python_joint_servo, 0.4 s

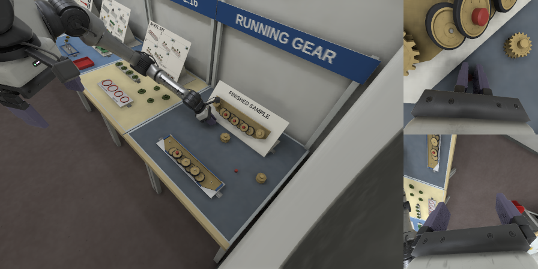R joints 109 11 -84 86 -72 97 46, 496 38 537, 2 6 -100, 51 -86 -5, 94. L joints -10 42 5 84 15 -46 -136, 422 623 26, 51 42 -75, 63 -78 0, 14. Torso joints 460. Base. Camera 894 21 799, -44 48 -76, 70 71 5
right.servo_j([1.899, 0.196, -1.471, 1.495, -1.259, 1.687, 0.809])
right.gripper.move(0.094)
left.servo_j([-0.168, 0.725, 0.093, 1.464, 0.256, -0.803, -2.369])
left.gripper.move(0.014)
torso.move(0.460)
base.move(0.000, 0.000, 0.000)

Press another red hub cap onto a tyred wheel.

right.servo_j([1.901, 0.196, -1.471, 1.494, -1.258, 1.689, 0.808])
left.servo_j([-0.169, 0.699, 0.067, 1.635, 0.226, -0.925, -2.376])
left.gripper.move(0.000)
torso.move(0.459)
